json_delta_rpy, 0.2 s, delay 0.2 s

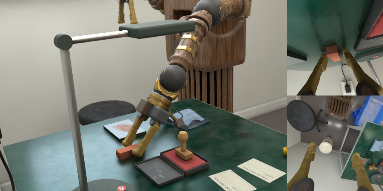R 430 34 1062, 0 0 -100, 0 100 0, 100. L 682 524 783, 64 0 -77, 0 100 0, 44. Camera 1015 1223 1169, -45 -84 -31, -87 49 -7

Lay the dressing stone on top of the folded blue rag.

{"left": {"position": {"x": -0.3, "y": -0.2, "z": 0.6}, "rotation": {"roll": 0.1, "pitch": 0.0, "yaw": 0.4}, "grip": 0.00}}
